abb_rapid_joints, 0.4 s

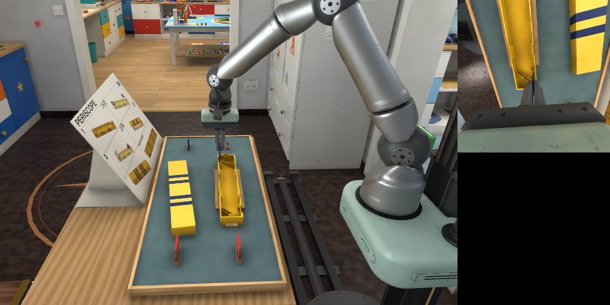R joints 29 29 -1 104 1 48 60, 479 -252 95, 0 0 -100, 100 -1 0, 3. Torso joints 468. Camera 515 708 609, -6 -87 -49, -100 6 1
MoveAbsJ [29.3,28.6,-0.8,103.8,0.7,47.5,60.1], vmax, fine, tool0;
g_MoveTo 2.7;
Set_torso [467.6];

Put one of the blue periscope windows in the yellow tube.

MoveAbsJ [29.3,29.1,-0.8,104.2,0.8,46.5,60.1], vmax, fine, tool0;
g_MoveTo 0.0;
